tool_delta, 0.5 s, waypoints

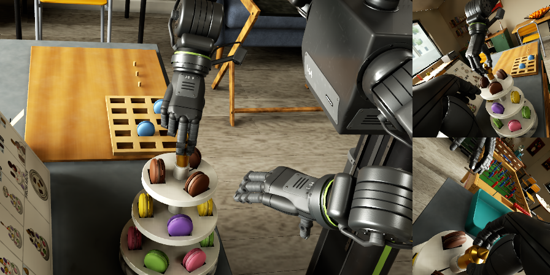R 43 529 739, 0 100 1, -8 1 -100, 22, tips 12 21 104, 20 55 105, 5 56 105, -8 34 50, -18 33 45. L 174 506 574, -4 93 36, 78 25 -57, 81, tips 13 10 103, 18 -89 104, 3 -90 105, -11 -90 102, -24 -88 86. Base. Camera 804, 8 57 82, 99 -14 0

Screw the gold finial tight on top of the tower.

R499500500499500623485t502514496i498494498m500493498r499501498l500501499 L500500500500500500500 B500500500
